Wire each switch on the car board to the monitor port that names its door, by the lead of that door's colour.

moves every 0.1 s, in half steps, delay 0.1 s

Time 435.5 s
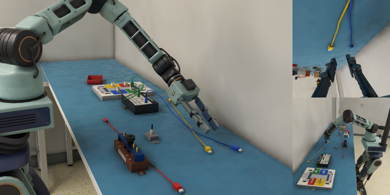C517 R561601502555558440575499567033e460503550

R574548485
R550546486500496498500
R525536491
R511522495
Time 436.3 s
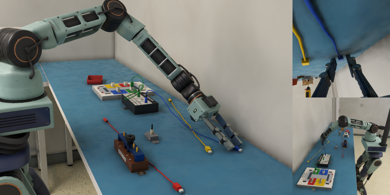C517 R576612498557557441572498569033e470515546

R500502500502500500467
hold
hold
hold
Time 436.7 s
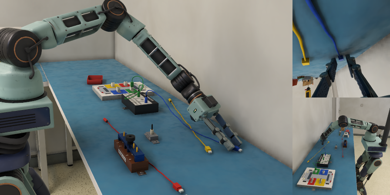C517 R576612498557558442572498569021e470515546

hold
hold
hold
hold
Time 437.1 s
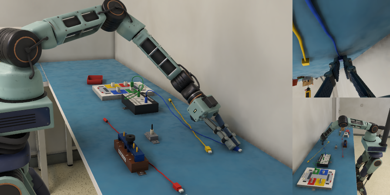C517 R576612498557558442572498569013e470515546

R500494500
R498480502
R493460505
R488442513
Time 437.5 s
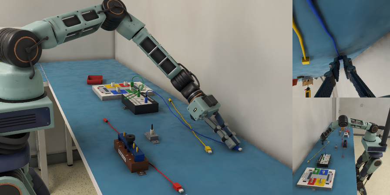C517 R576609499557558442572498569013e469511546

R488450513
R493476505
hold
hold
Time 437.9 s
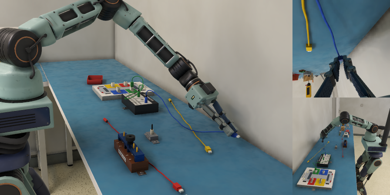C517 R574601501557558442572498569013e466505546

hold
R486482516504498498500
R471464537510498497500
R451450557523498495500
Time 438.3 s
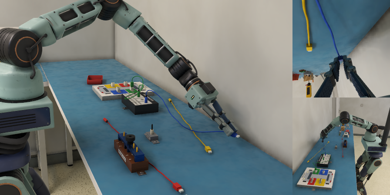C517 R573600502558558443572497569013e465504546

R440446567533498492500
R430446576539498493500
R428454582543498497500
R428460582546498500500
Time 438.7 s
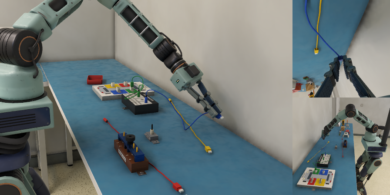C517 R560588516562566459569477568013e450485546

R425464584550498502500
R425468584552498504500
R425472588553498508500
R423476589553500512500
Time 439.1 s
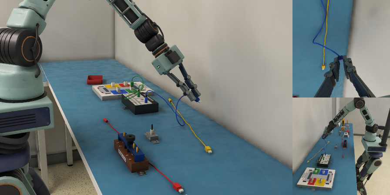C517 R543580534562577487568454557013e437466534

R425480590550500516500
R427484588546498518500
R427486588544496519500
R427490590540494523500
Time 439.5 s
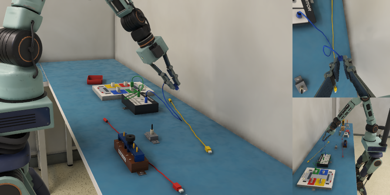C517 R525574556553582521575444535013e435453510

R428492594537494525500e538494432
R428498598533494528500
R426502600531492530500
R428504600526492531500
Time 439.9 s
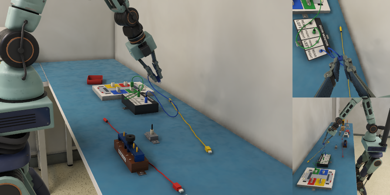C517 R510573573539583541582449526013e440453501

R432506599522492533500
R431514601518490534500
R434518599514490534500
R436522597510490531500
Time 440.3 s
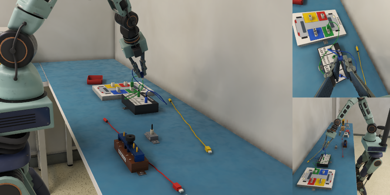C517 R494575594516582555591466524013e454459498

R436528597506488531500
R438536595502488531500
R441542592499490528500
R450546577498490520500
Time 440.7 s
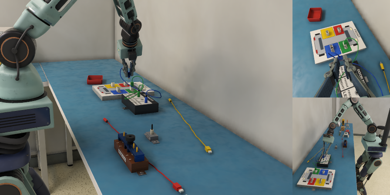C517 R480581615492581558594487531013e467471507

R459548559498490514500
R471542541499492508500e513544546
R483534528500494502500
R490520513
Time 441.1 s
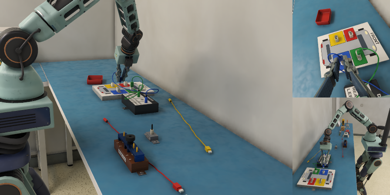C517 R471591629478580555593499538013e472483520

R498506504
hold
hold
R500506500502500500500
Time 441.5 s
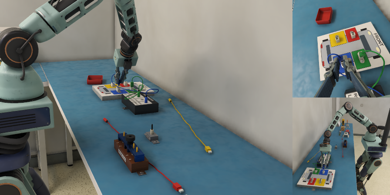C517 R470593630478580555592499539013e473485522

R498510500
R500510500
R500510500
R500510500
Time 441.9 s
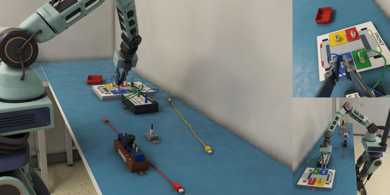C517 R470595630478580556592498539013e474487522

R500510500
R500514500
R498520500
R498526500
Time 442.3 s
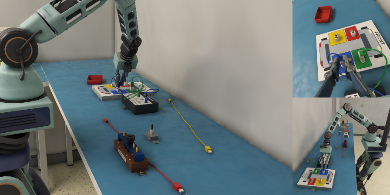C517 R470597630478580556592498539013e475488523

R500530502
R500526502
hold
hold
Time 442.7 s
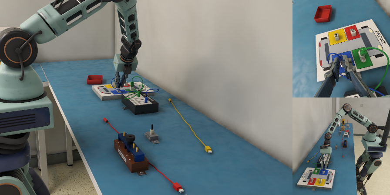C517 R470598630478579557592498539013e476489523

R500508502
R500498502
R498496502
hold
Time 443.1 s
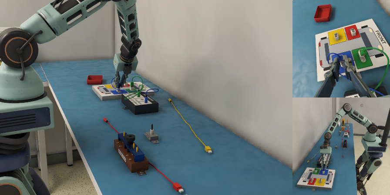C517 R470598630478580556592498539013e475489523

hold
R500496500502500500514
hold
hold
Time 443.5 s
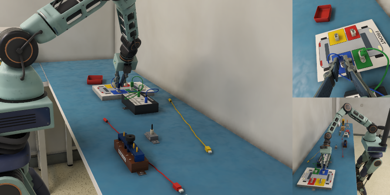C517 R469598631478580556592498539020e475488523

hold
R502496496
R506482487
R509462475
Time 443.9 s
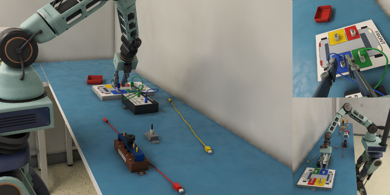C517 R470597630478580556592498539027e475488522

R514444463
R515432461
R514426465
R509442477
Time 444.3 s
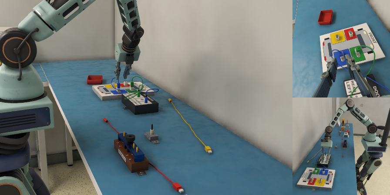C517 R473584622478580557592498539027e473479514

R505474491
hold
hold
hold
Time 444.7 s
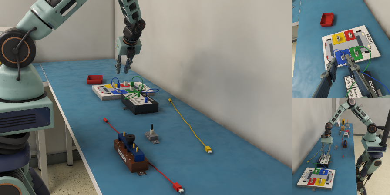C517 R474578620478580556592498539027e471475509

R509496495502492486505
R517492490503484472500
R522490487505476458500
R528492483506468446500
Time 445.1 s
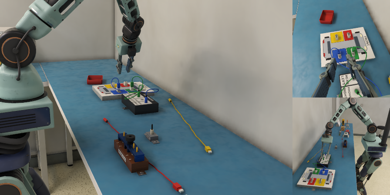C517 R477577618487582556585480548032e467471508

R530494483507462442500
R530496482507462442500
R535498480505462444500
R535498480505458444500
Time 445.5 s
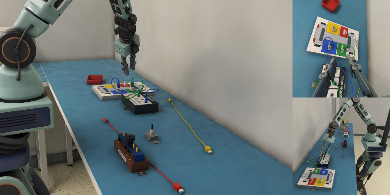C517 R483576615505580559556449565032e462467507

R537500480505456444500
R539502478504456446500
R541504477506456446500
R545506475506454448500
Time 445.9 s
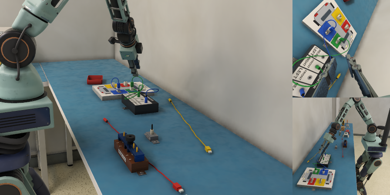C517 R492576610518572568500431573032e461464503

R547508475506452450500
R551510474506452448500e549530458
R549512474506450450500e557540448
R549514474506450452500e564552439
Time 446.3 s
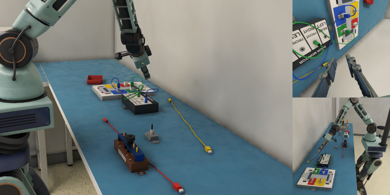C517 R503578604517561577448439560032e471471494

R547516477507452457500e567564429
R547516479507454459500e556564440
R549518478507452457500e533542478
R547522477505448456500
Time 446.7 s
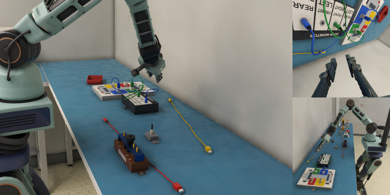C517 R514582599507553585414461532032e483483484

R543528479503446456500
R543534479501446456500
R538536482499450462500
R532538486498460469500
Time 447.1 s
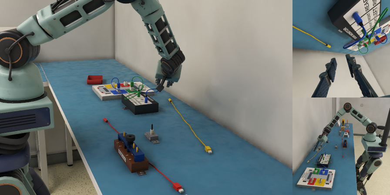C517 R522588595491552585401487497032e487489487

R526540489496474479500
R519540490497490490500
R511526495498498496500
R504510498
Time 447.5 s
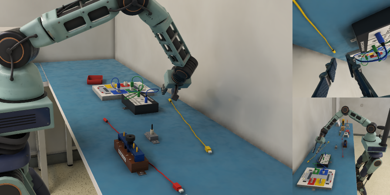C517 R528596592484555582402500481032e491498492

hold
hold
R506502521
R509508541
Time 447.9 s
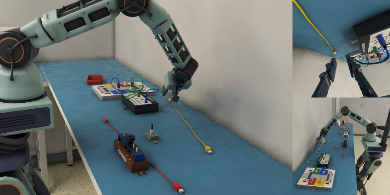C517 R528597593484555582402500481032e491499492

R513520560
R516528566
R514540566500500500500
R509546558
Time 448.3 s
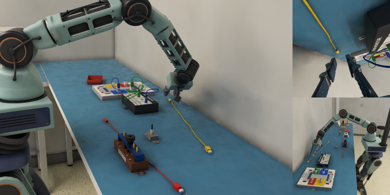C517 R531603608483555582402500480032e493509504

R505542539
R501532522
R501520510
R499510506
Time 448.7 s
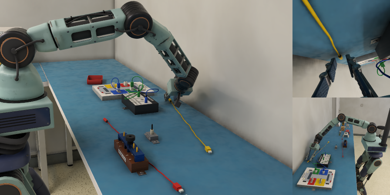C517 R532610614483555582402500480032e493516509

R500504502
R500502500
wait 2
R500502500498500500468
hold
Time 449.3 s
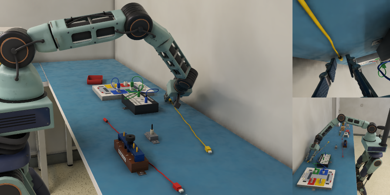C517 R532610614484555582402500481032e494517509

hold
hold
hold
hold
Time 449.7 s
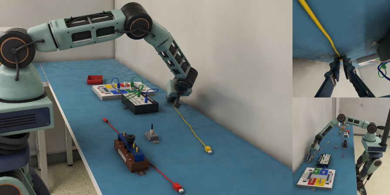C517 R532611614484556581402500481011e493517510

R500492500
R500480498
R503460492
R506442483e494456479
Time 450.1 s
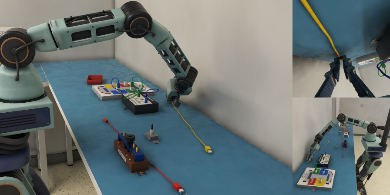C517 R532609614484556581402500481011e493515510

R504448482
R501474492
hold
hold
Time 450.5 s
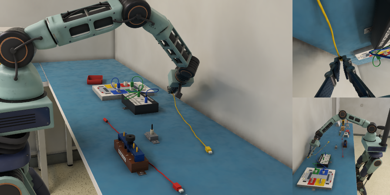C517 R532599611484556581402500481011e492508506

hold
R492476499495494491500
R484452498486488480500
R474436497476484469500
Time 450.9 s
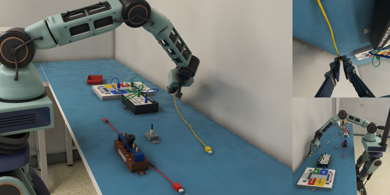C517 R532598611484557580402502479011e491506507

R468436500469478460500
R466440500465476456500
R464448500463476455500e398412564
R458454499463476455500e382422574
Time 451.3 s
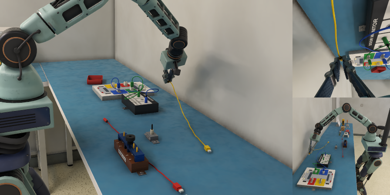C517 R525584611492576565410523462011e477485515

R454458498463476455500e372436575
R452464498463474455500e367452571
R448470500463472455500e367468567
R444478499463472459500e368482563
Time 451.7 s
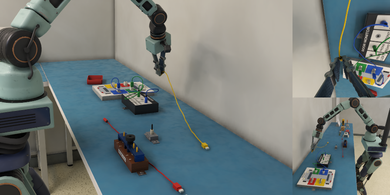C517 R515576610511590543430538439011e450470530

R442486497462472461500e368496559
R436498498460472461500e364514560
R432512498458472463500e359534564
R429532502454470464500e355562569
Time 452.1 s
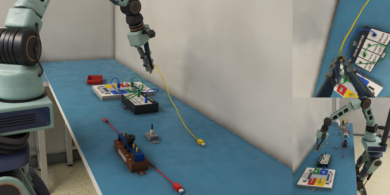C517 R502573609531592522457535417011e422469542

R429550504452470466500e356590571
R443564507459476473500e377610568
R461570509468484482500e408616557
R481564508477490489500e447596542
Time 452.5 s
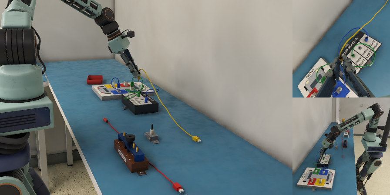C517 R486585610552586500484510402011e388492559

R491548507486494496500e477568527
R498526504e492534513
Re498510504
R500500500500498500500
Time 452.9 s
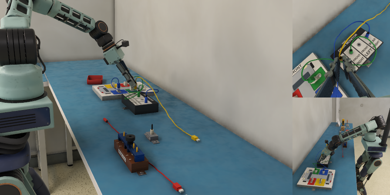C517 R485594611555584494487501401011e385502563

hold
R498502500500500500500
R500508498
R500514498
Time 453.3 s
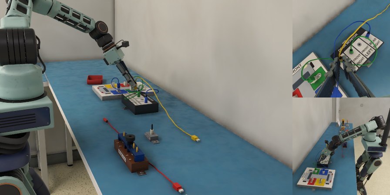C517 R484594611555584494488501401011e385502563

R500514498e491520505
R500512500e487524505
R496508502e488518503
R491502505e488512501
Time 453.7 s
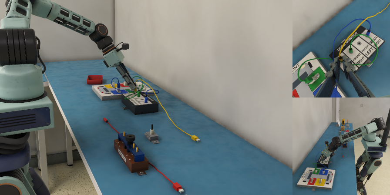C517 R484597611554584494488501401011e384505564

R487500507e486512500
R485500508e484516500
R489500505e488510499
R498498502e496504500
